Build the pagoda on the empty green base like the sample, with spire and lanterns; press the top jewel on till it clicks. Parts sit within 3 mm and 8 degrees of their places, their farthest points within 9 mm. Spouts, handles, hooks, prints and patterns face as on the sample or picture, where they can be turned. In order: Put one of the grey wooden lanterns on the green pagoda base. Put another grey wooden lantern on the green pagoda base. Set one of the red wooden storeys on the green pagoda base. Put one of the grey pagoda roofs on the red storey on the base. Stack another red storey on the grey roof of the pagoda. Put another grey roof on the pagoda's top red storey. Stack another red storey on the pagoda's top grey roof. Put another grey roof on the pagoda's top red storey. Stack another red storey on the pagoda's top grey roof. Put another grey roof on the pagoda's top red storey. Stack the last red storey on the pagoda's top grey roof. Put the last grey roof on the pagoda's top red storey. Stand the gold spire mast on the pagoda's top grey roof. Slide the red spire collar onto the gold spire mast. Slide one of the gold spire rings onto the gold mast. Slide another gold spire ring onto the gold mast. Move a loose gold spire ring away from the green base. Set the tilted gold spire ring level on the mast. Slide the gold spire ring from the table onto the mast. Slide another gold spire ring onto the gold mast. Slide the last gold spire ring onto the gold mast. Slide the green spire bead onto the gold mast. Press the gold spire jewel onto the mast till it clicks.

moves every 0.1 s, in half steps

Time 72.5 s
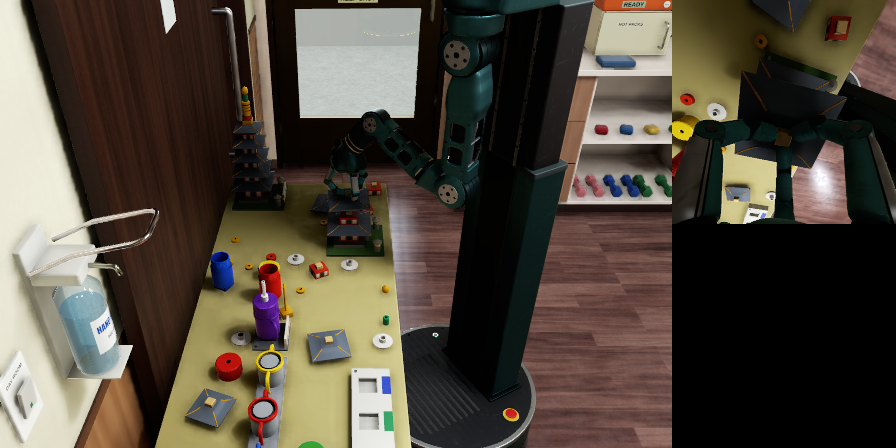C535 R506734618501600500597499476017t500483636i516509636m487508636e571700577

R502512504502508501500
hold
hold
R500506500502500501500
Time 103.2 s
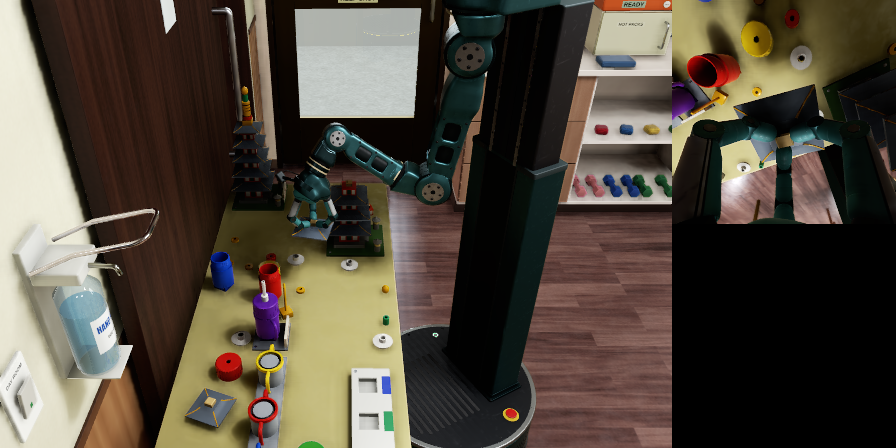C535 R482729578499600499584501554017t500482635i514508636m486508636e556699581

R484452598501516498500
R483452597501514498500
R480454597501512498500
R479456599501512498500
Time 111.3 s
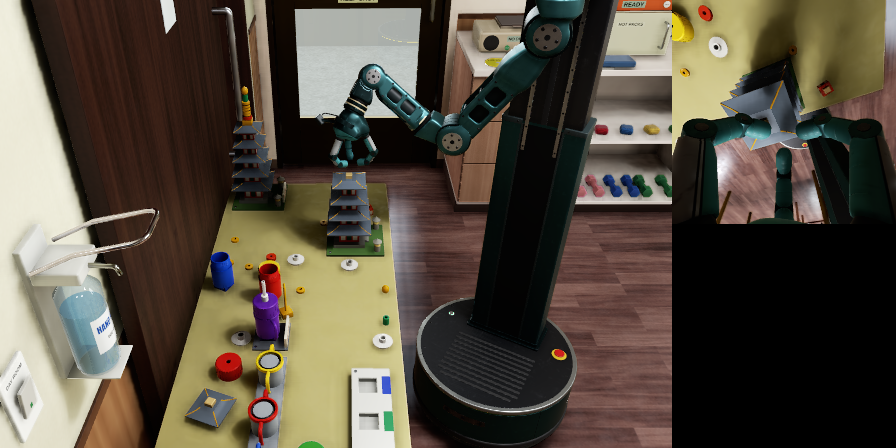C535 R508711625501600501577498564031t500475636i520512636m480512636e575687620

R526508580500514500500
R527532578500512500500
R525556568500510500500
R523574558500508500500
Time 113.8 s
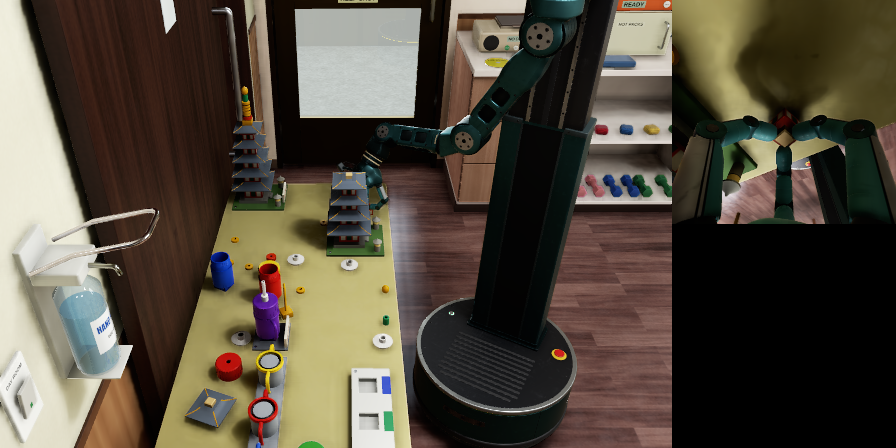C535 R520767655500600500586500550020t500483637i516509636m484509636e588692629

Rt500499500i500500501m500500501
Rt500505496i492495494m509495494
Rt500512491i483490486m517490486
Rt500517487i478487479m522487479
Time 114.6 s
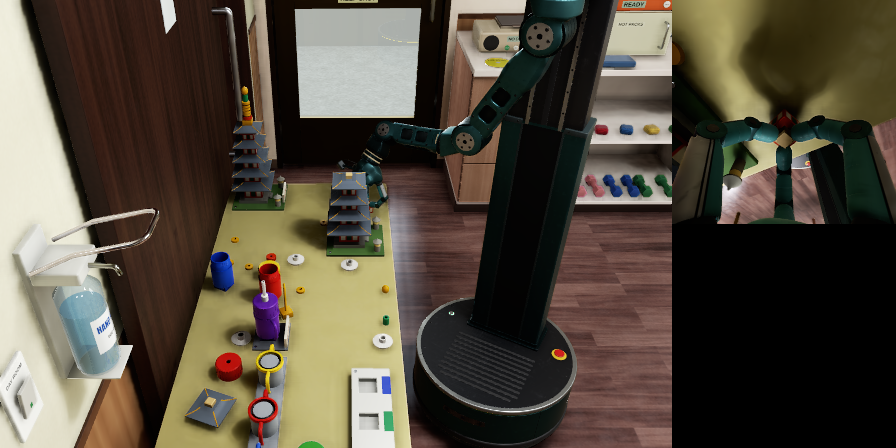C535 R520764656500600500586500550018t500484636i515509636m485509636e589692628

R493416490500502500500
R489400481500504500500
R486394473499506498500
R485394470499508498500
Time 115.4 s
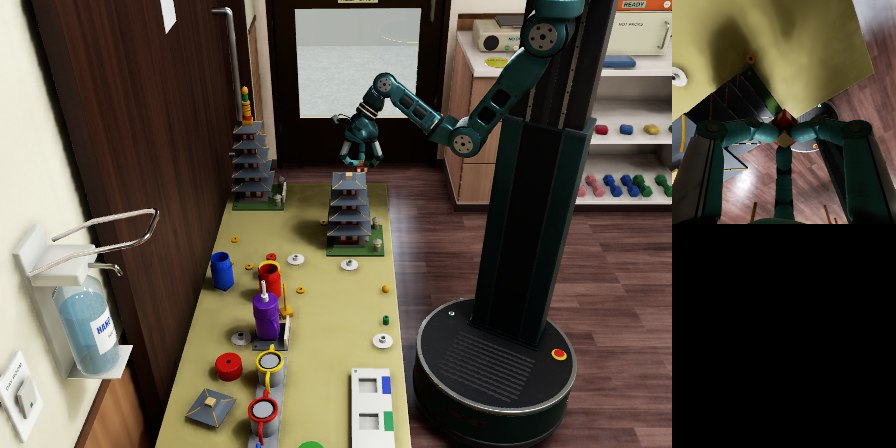C535 R514721644500600500591500542018t500484636i515509636m485509636e584691625

R481404447499512498500
R479420437498514501500
R475440428498516501500
R474474422499516498500
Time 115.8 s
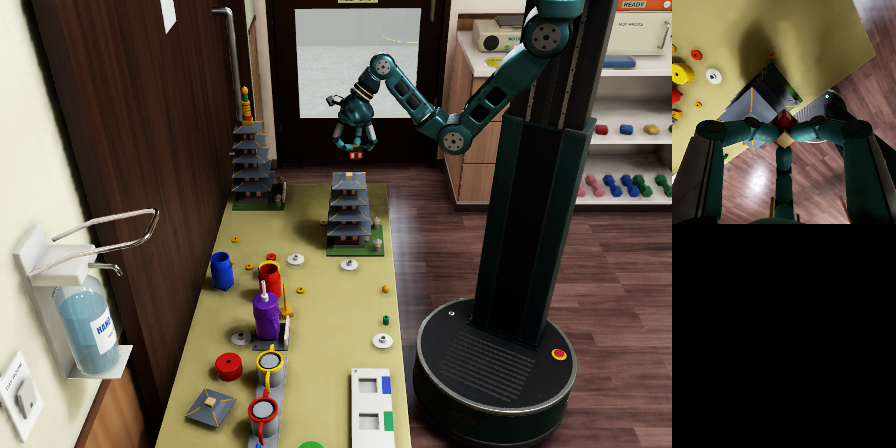C535 R510703631499600500595501532018t500484636i515509636m485509636e576687621

R475502423500514500500
R483520446500510500500
R492524471
R498516490500502500500
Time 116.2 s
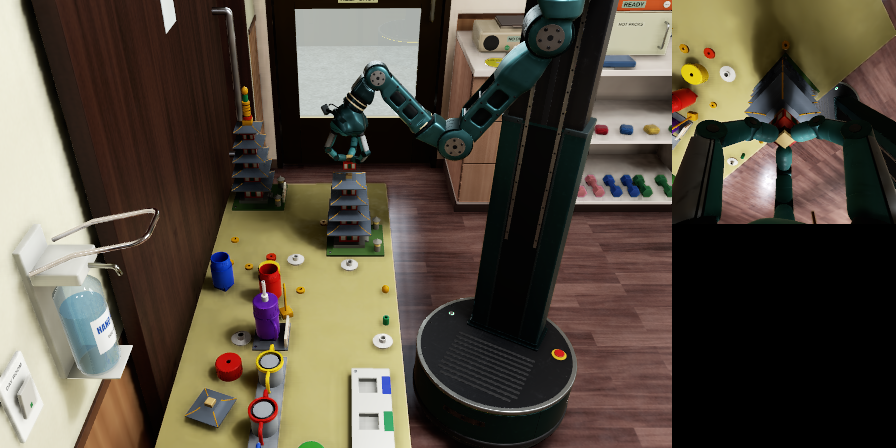C535 R506705619500600500597500525018t500484636i515509636m485509636e575688615

hold
R500502500
hold
hold
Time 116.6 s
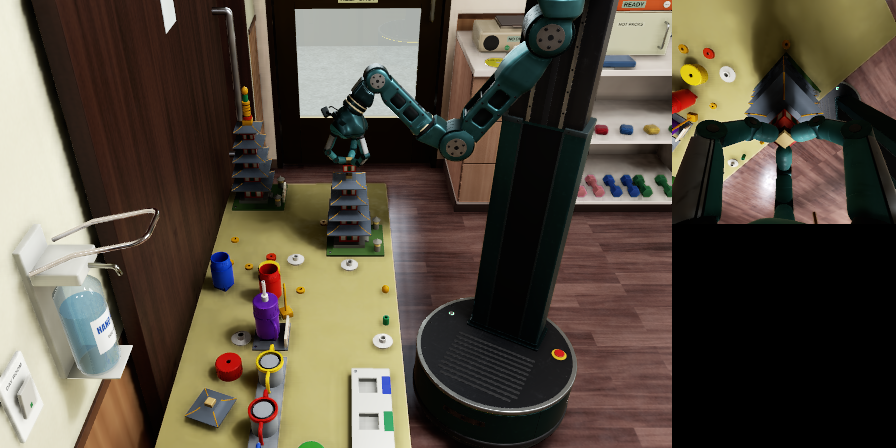C535 R506707618500600500597500524018t500484636i515509636m485509636e576688614

R500506500
R500514500501502502500
R500516500
R499514498
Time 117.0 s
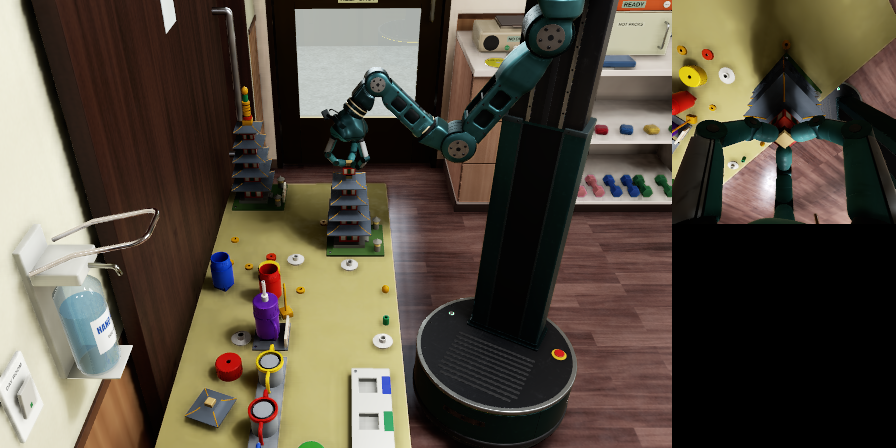C535 R506709618499600500597500523018t500484636i515509636m485509636e577689614

R499514498
R500514500
R500516500500502500500
R500518500
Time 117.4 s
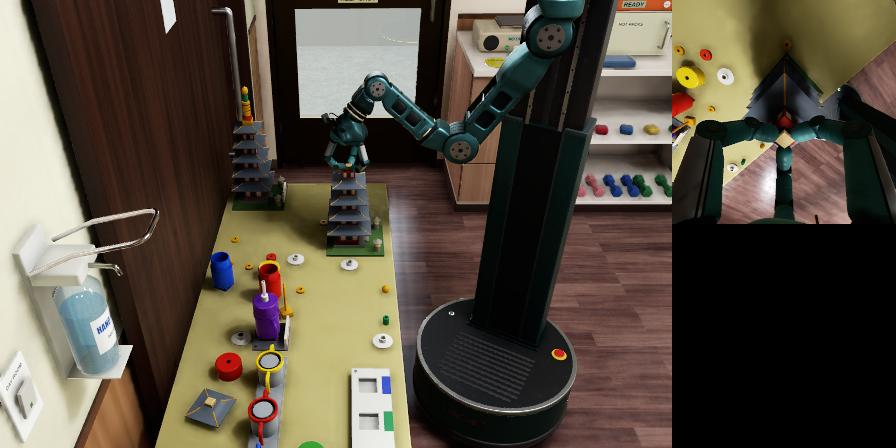C535 R506712618499600500597501523018t500484636i515509636m485509636e578690614

R500518500
R500516500
Rt500515489i478487479
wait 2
R500506500t500508495i487493491m512493492
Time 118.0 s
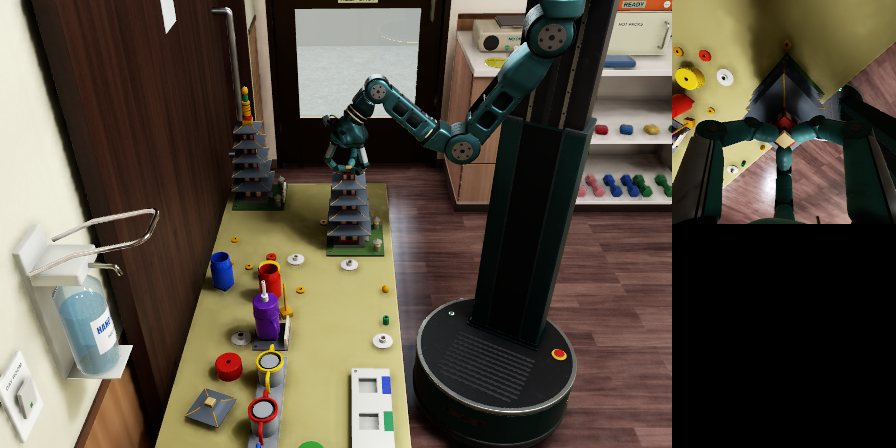C535 R506713618499600500597501522018t500484636i515509636m485509636e579690614

R500500500t500500501i499500500m501500500
R500498500t500499500i501500500m499500500
R500496500t500498500i502501500m499501500
R501486497500498500500t500497500i502501500m498501500
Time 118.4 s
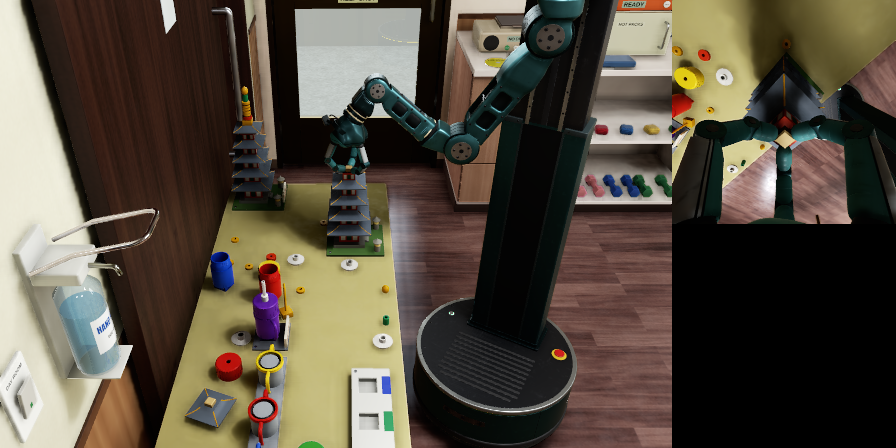C535 R506713618499600500597501522020t500483636i516509636m484510636e579690614

R502472495500496500500t500497500i502501500m498501500
R510460478500492500500t500494500i504502500m496502500
R522458455500486500500
R533470431500480500500
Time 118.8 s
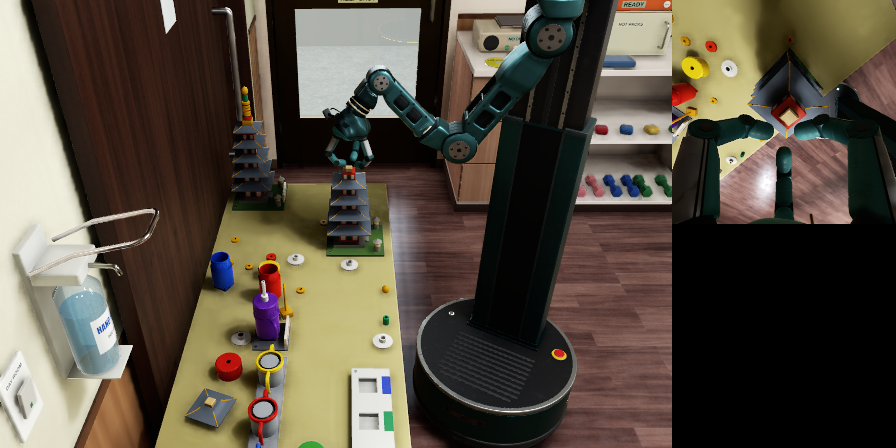C535 R507706615499600500596501527027t500478636i519511636m481511636e577689612

R542488412499476498500m498501500
R547510403499474498500
R546526406500474500500
R543536409500474500500
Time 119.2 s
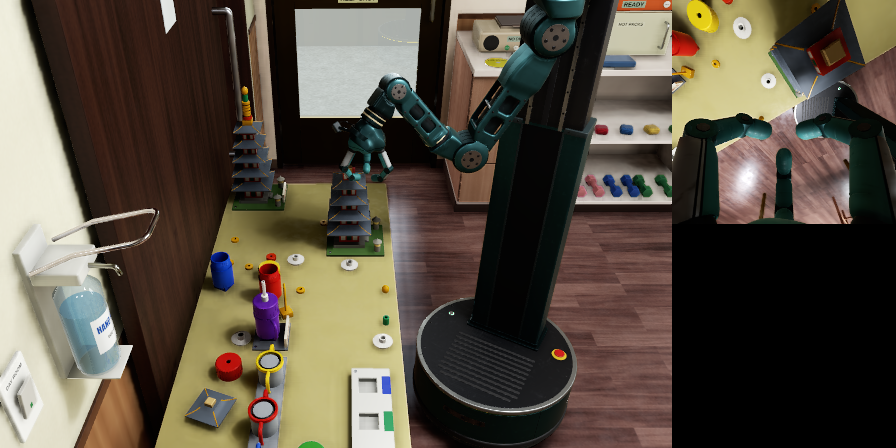C535 R518706594499600501589501546032t500476636i520512636m479512636e583692605

R541542410499474498500
R542548412497476499500
R543550414497476499500
R541552414499476498500
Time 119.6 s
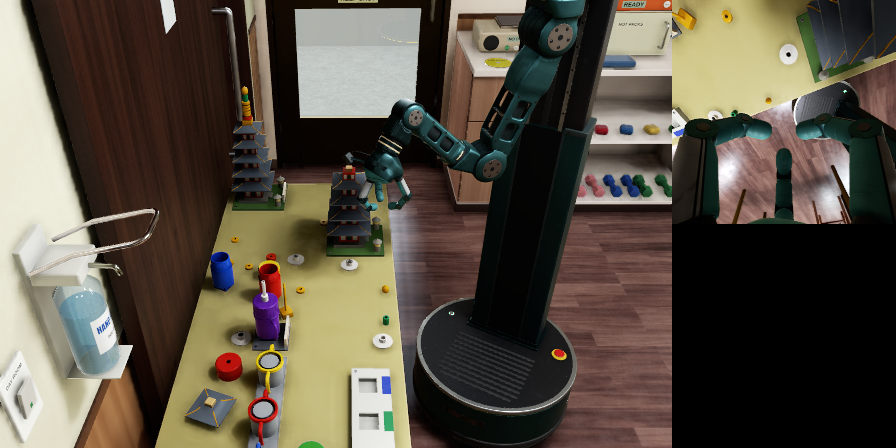C535 R527716574499600500579500562032t500476636i520512636m479512636e593696600

R540552413500476500500
R541554414498476501500
R539554415498476501500
R539554415497474499500
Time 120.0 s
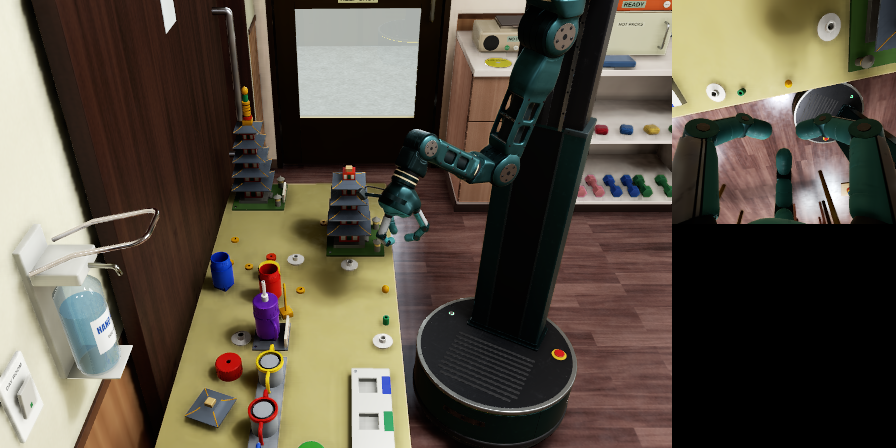C535 R535728556499600501566500575032t500476636i520512636m479512636e600698597

R541552414497474499500
R541552414498474501500
R541550414500474500500
R539544420500476500500
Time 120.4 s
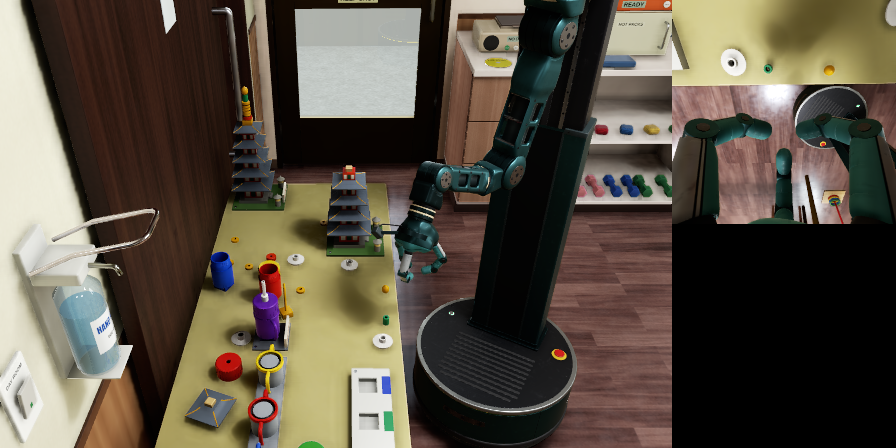C535 R544739537500600501550499587032t500476636i520512636m479512636e602698593

R536538428497480499500
R526528445497486499500
R515516465498490501500
R508508483
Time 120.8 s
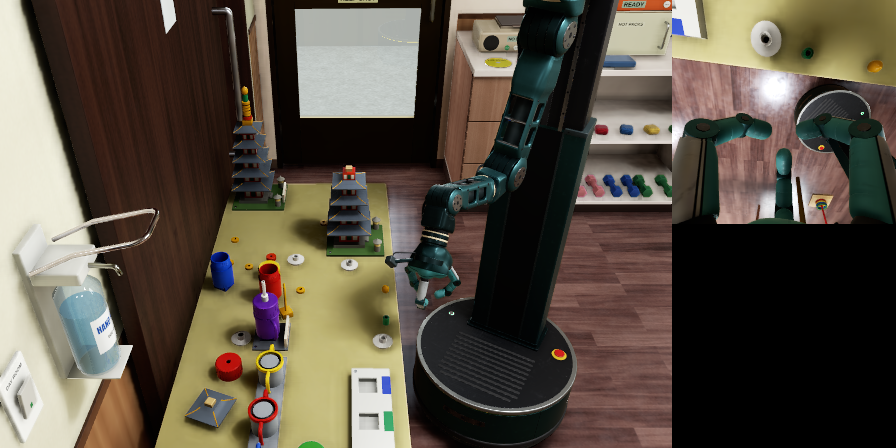C535 R550746525500600501539500592032t500476636i521512636m479512636e602697589

hold
hold
hold
hold
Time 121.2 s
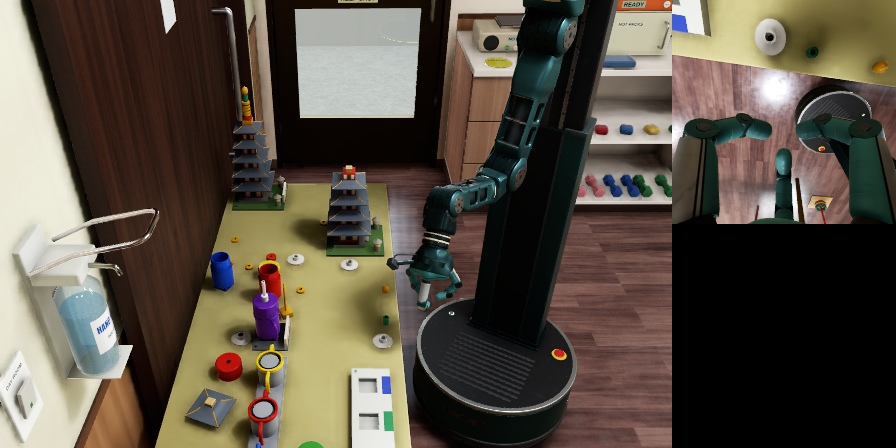C535 R551746524500600500539500592032t500476636i521512636m479512636e602697589

hold
B506500505
B516500515
B528501526
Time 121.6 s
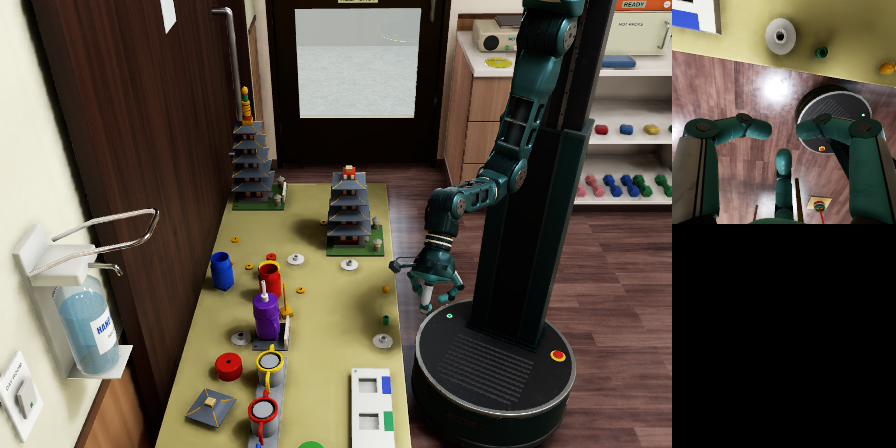C535 R552745519499600499536501593032t500476636i521512636m479512636e601697586

B538501535
B547502543
R500502494 B555502550
B561503556
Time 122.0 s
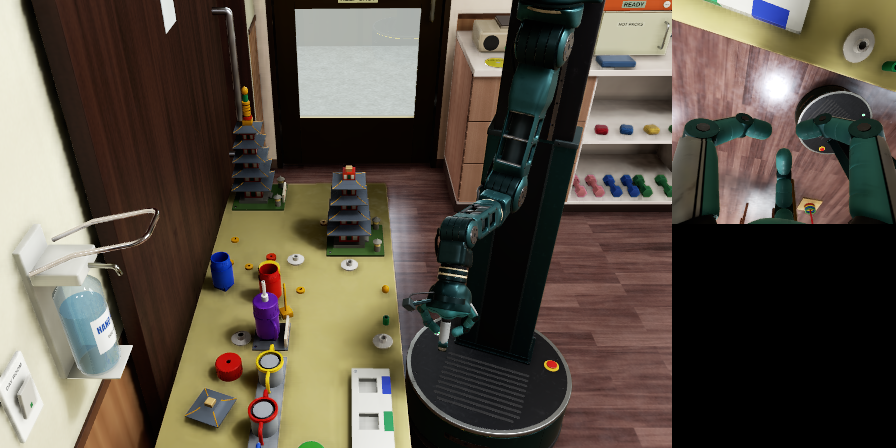C535 R557746489500600500523500597032t500476636i521512636m479512636e597697565

B564503560
B566504562
B566504561
B564504558
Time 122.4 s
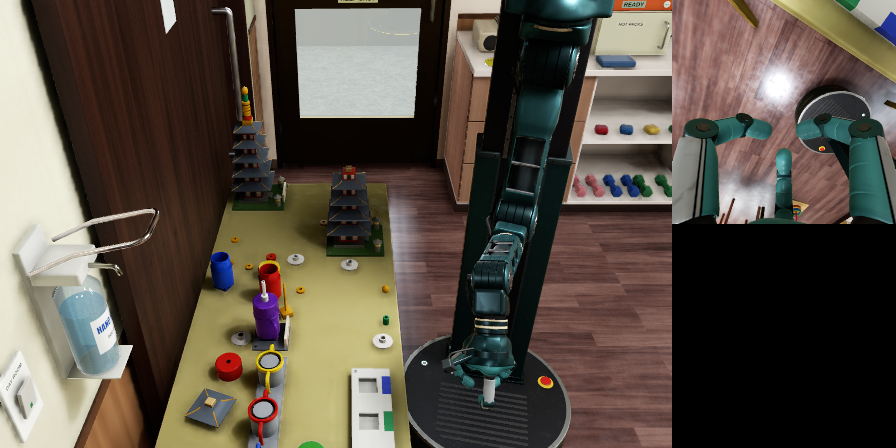C535 R571746452500600500504500600032t500476636i521512636m479512636e596697534

B558503553
B552503547
B544502541
B535501532
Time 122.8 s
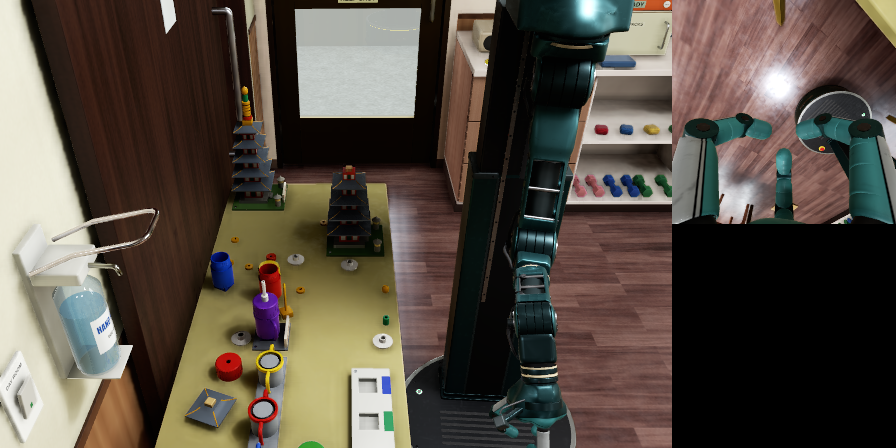C535 R586746426500600500490500600032t500476636i521512636m479512636e600697510

R500498504 B524501522
B513501512
R497498506 B504501502
B502501494
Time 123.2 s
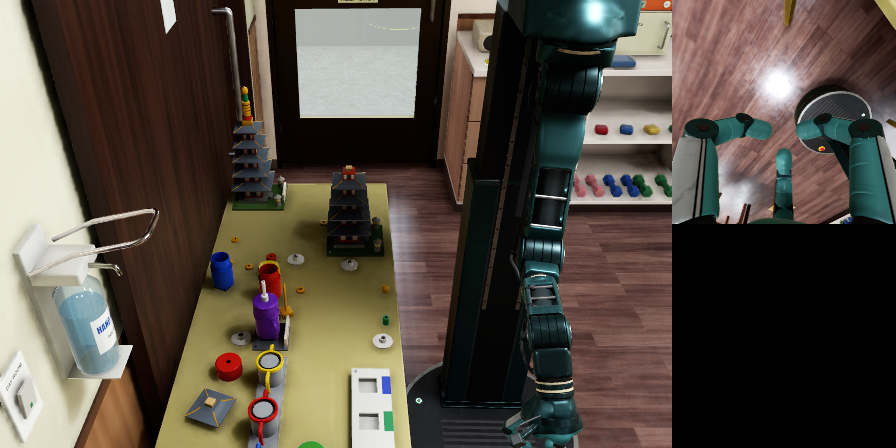C535 R588746421500600500488500599032t500476636i521512636m479512636e601697503

B506501486
B511500477
R499502494 B515500468
B518500460
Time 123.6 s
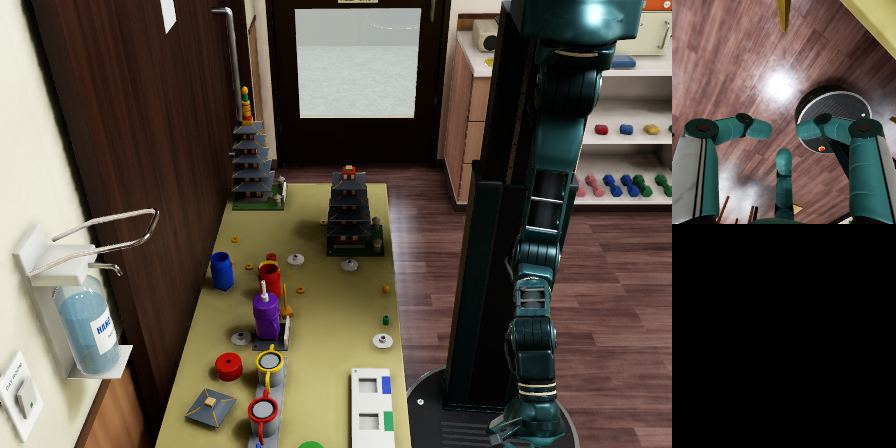C535 R579746418500600500495500600032t500476636i521512636m479512636e598697499

B521500453
R498500502 B524499445
B527499438
B530498432
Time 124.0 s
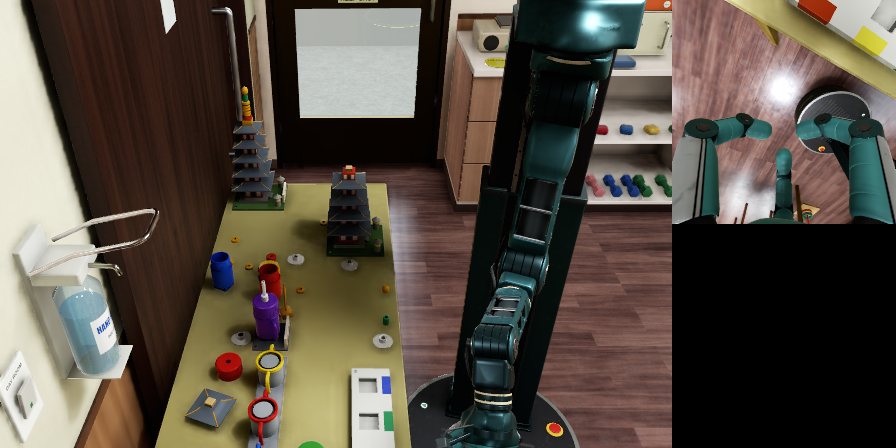C535 R561746414500600500508500600032t500476636i521512636m479512636e590697491

B532498426
R498500498 B534498422
B536497419
B537497416
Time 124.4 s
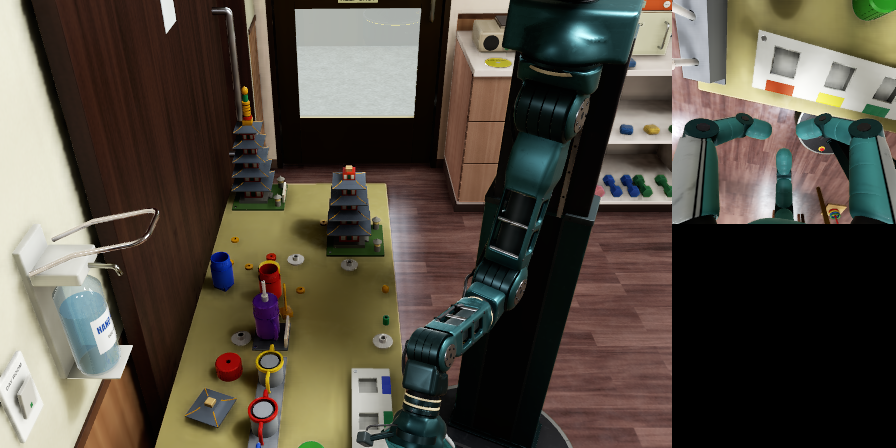C535 R527746413500600500533500594032t500476636i521512636m479512636e576697482

B538496414
R498502501 B539496414
B539496414
B539496416
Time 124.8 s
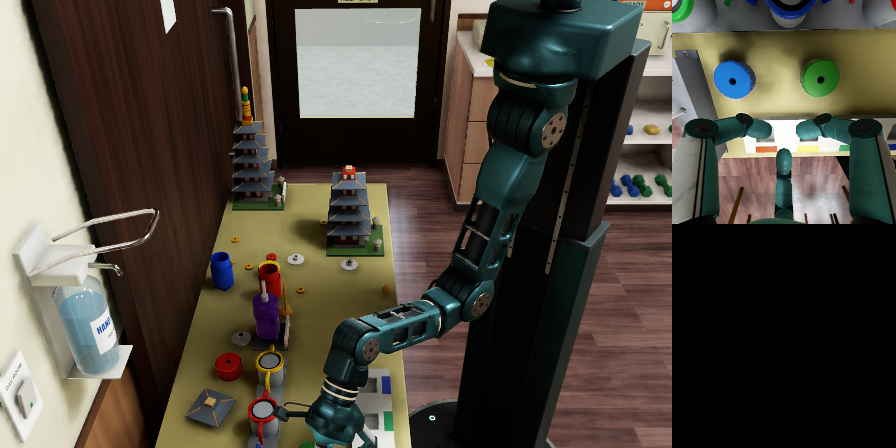C535 R493746421500600500556500583032t500476636i521512636m479512636e558697475

B539496416
B538496419
B536496422
B535497427
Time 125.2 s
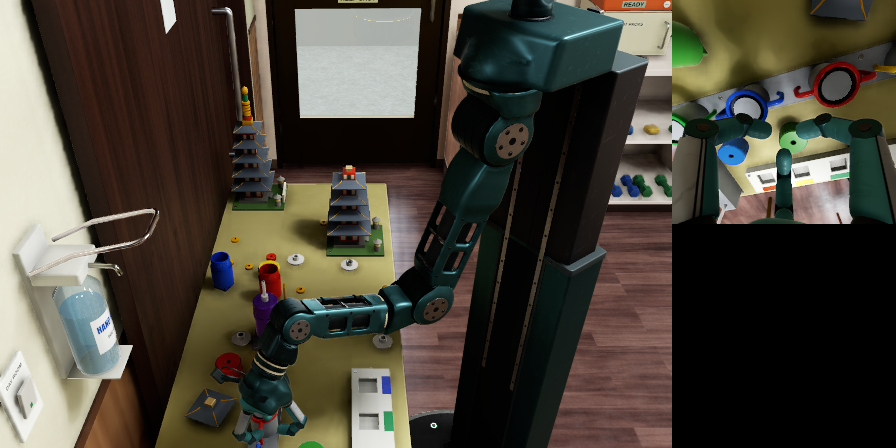C535 R466746435500600500573500569032t500476636i521512636m479512636e539697473

B533497432
B531497435
R501498498 B529497440
B526498447
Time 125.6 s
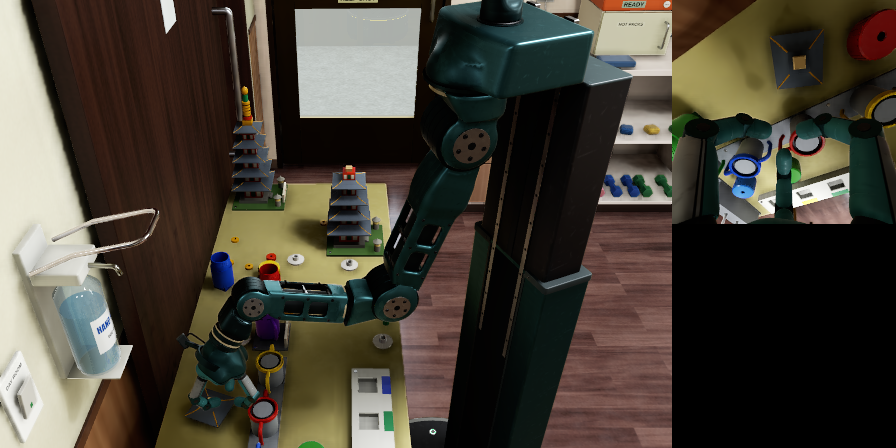C535 R444746453500600500585500553032t500476636i521512636m479512636e524697475

B523498453
B520498459
B517498465
B513498473
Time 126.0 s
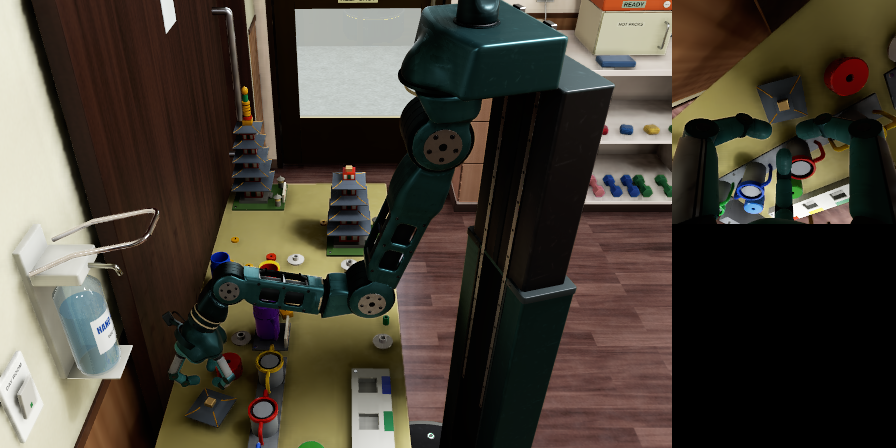C535 R431746467500600500592500540032t500476636i521512636m479512636e514697478

B509499480
R503500499 B505499487
R503500497
hold
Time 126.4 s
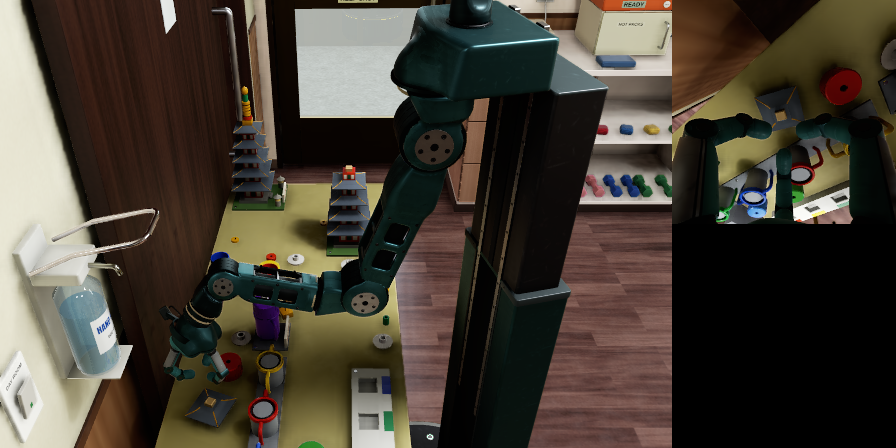C535 R429746469500600500593500538032t500476636i521512636m479512636e511697479

hold
hold
hold
hold
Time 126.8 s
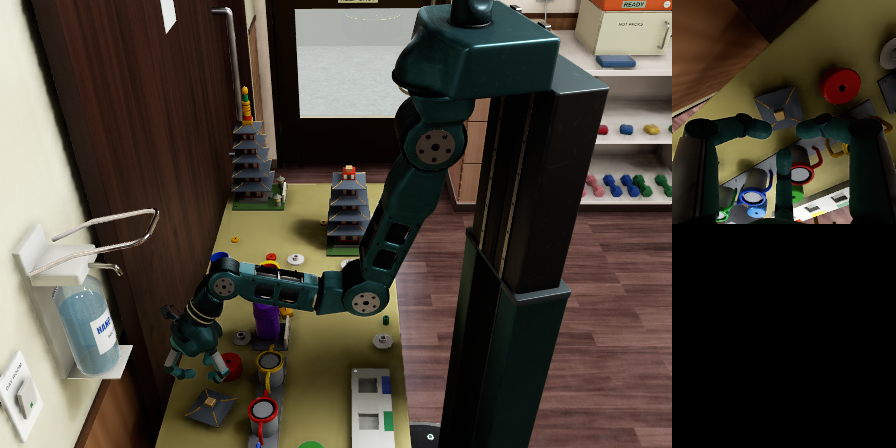C535 R429746470500600500593500538032t500476636i521512636m479512636e511697479

hold
hold
R502514494 B500500500
R504530491500498500500
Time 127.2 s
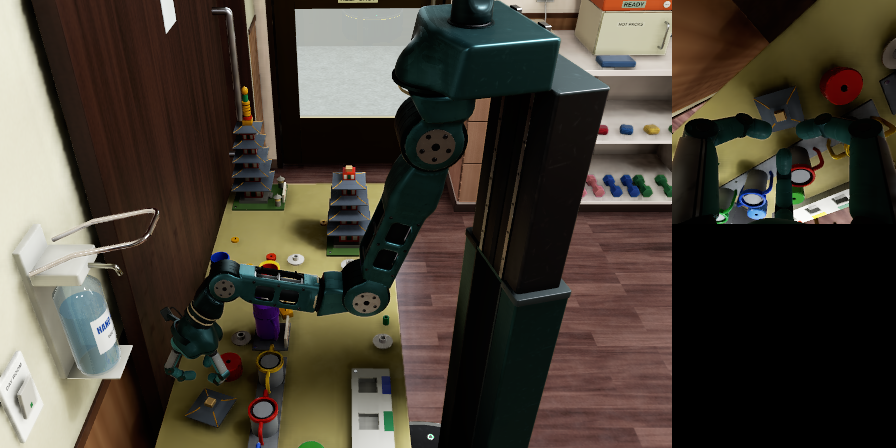C535 R429747469500600500593500537032t500476636i521512636m479512636e511697479

R505546487500496500500
R506556485500496500500
R507558488
R504550495t500503500i498499500m502499500
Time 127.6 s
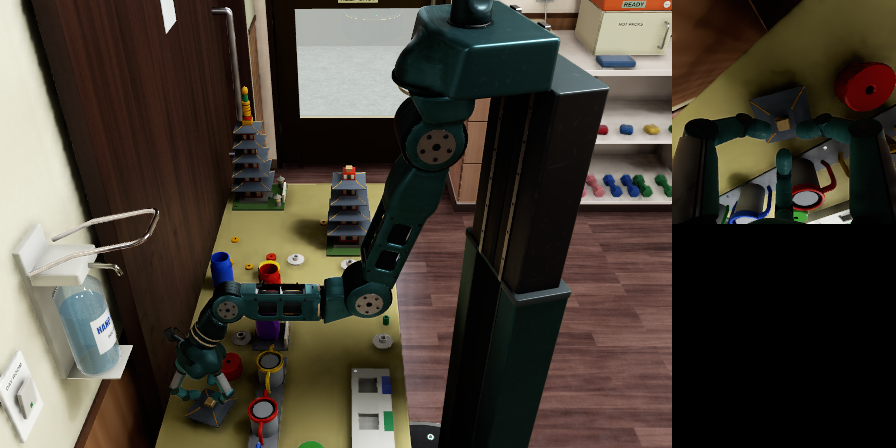C535 R430760467500600500592500540032t500476636i520512636m479512636e512697478

R501540498t500505500i496498500m504498500
R500532500t500505500
R500524500500498500500t500504500i496498500m504498500
R500516500t500503500i496498500m504498500
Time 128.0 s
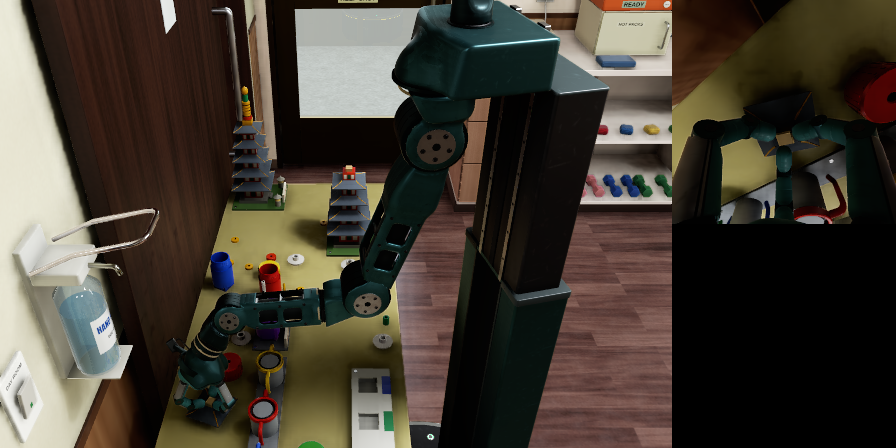C535 R430766466500600500591500540022t500481636i517510636m483510636e511697478

R500508500t500498500i496498500m504498500
Ri500500501m504498500
Rt500502498i496497497m504498497
Rt500511494i487492490m513493490
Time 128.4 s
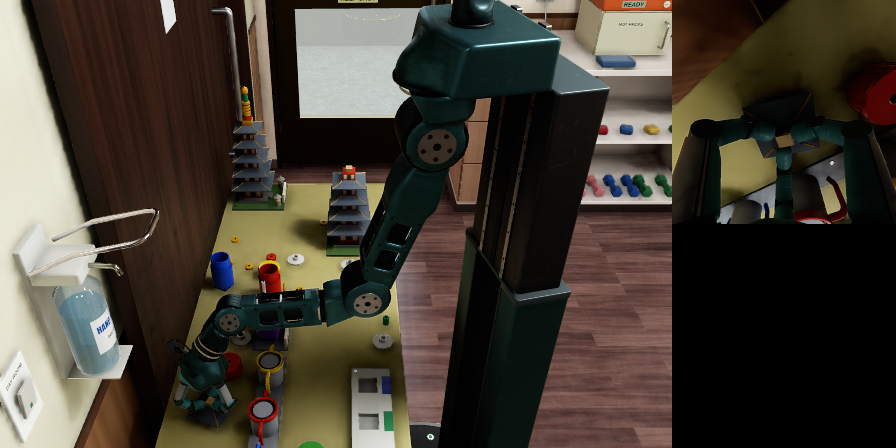C535 R431767466500600500591500540019t500481635i515508636m486508636e511697478

Rt500517489i479488482m520489482
R500498500t500517488i478488480m521488481
R499486502500502500500t500516489
R502470505500506500500
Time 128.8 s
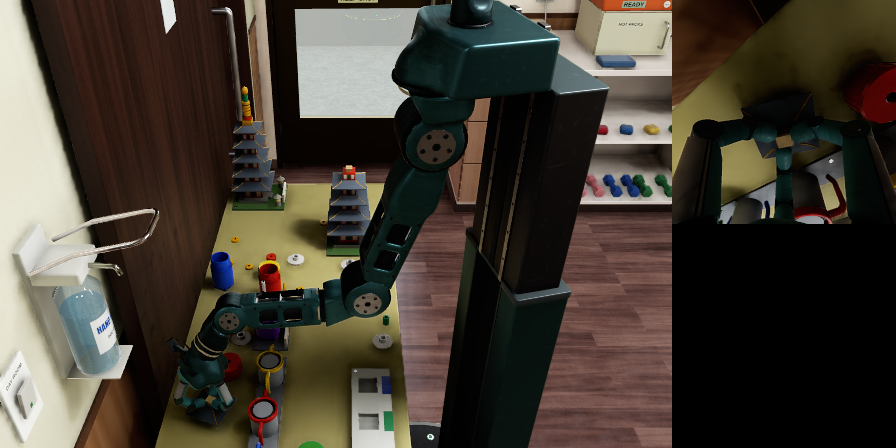C535 R430765467500600500592500539018t500482635i514508636m486508635e512697478

R506448517500510500500
R514430531500512500500
R520420547500512500500
R525418557500512500500
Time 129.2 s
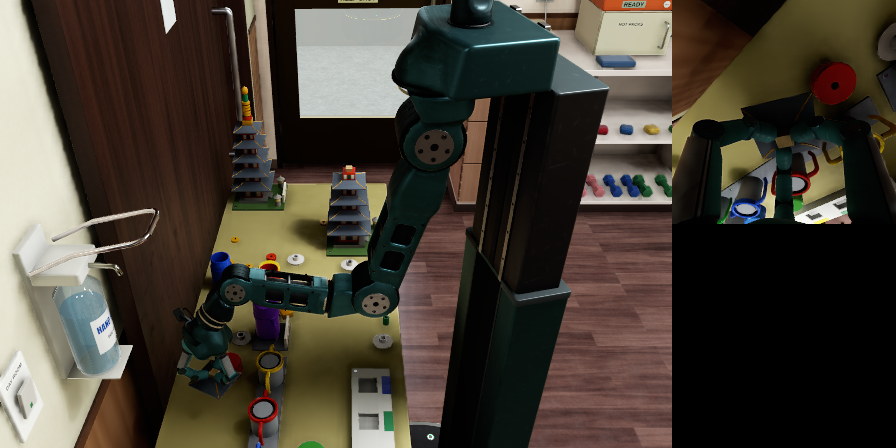C535 R434749475500600500595500531018t500482635i514508636m486508635e516698480

R527418564500512500500
R530420567501512498500
R531426570501512498500
R531428574501512498500
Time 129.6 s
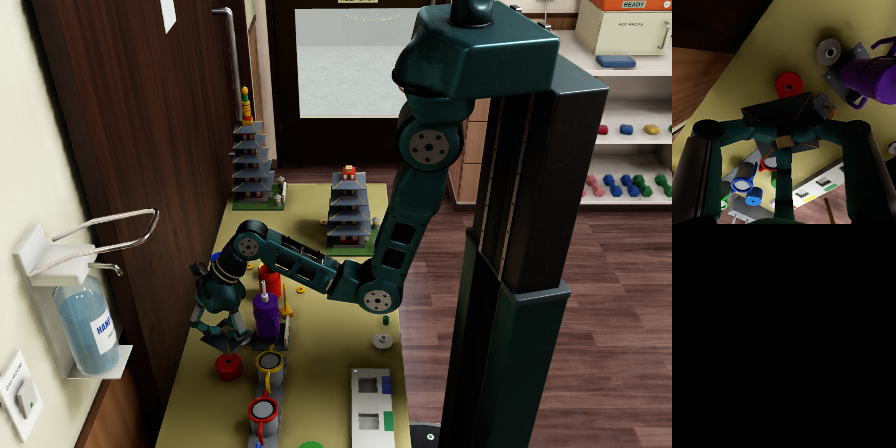C535 R439735487499600500597501523018t500482635i514508636m486508635e519699482

R532432577501514498500
R534436578501514498500
R536442583501516498500
R538446584501518498500
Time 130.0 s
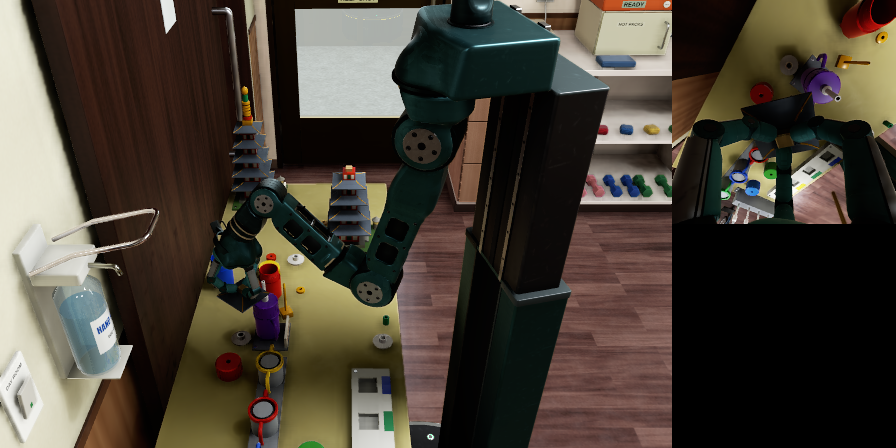C535 R447721504500600500599500513018t500482635i514508636m486508635e517698487

R539450586501520498500
R541452589500520500500
R542458590500520500500
R544462590501520498500
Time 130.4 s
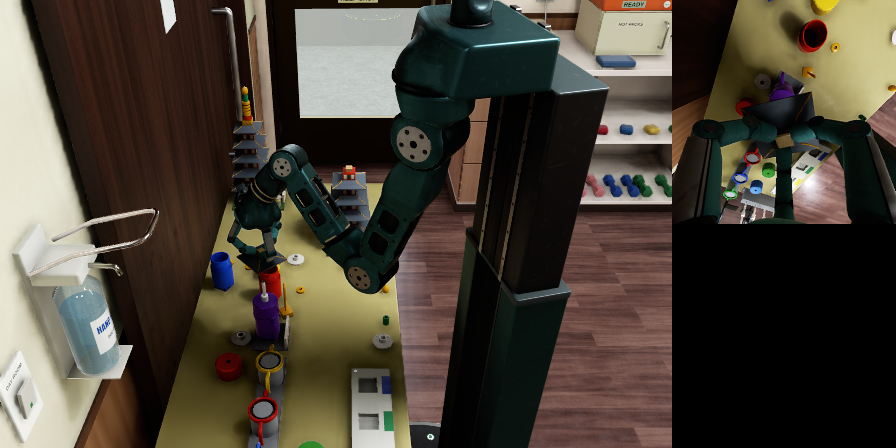C535 R457709525499600499600501496018t500482635i514508636m486508635e515696495

R544464590501522498500
R544466592501524498500
R545470593501522498500
R545474593501522498500
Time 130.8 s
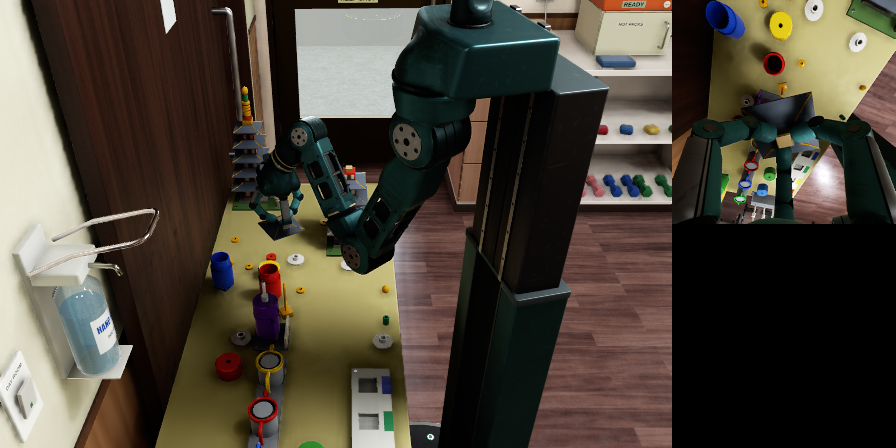C535 R467702546500600500598500479018t500482635i514508636m486508635e514693506

R547476594502524501500
R548478592502524501500
R548478592501522498500
R547478594501522498500
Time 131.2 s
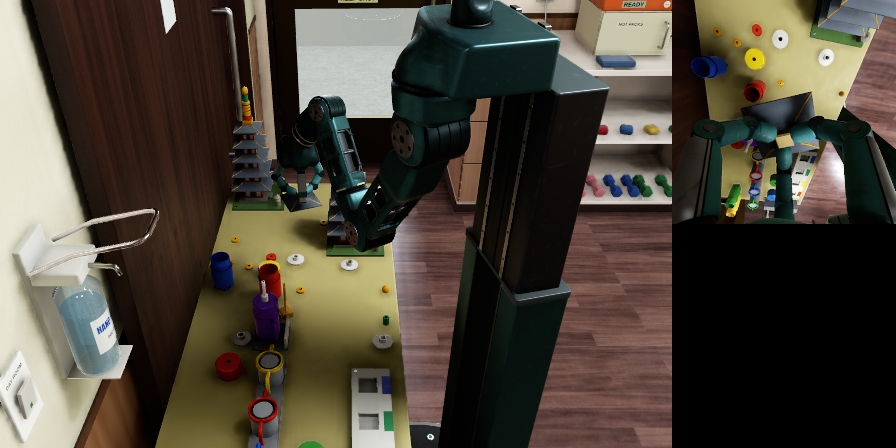C535 R478698566500600499593500462018t500482635i514508636m486508635e515689518

R547480594501522498500
R549484594502522501500i478489480m521489481
R550484592502522501500i478489480m521489481
R550484592503522499500i478489480m521489481
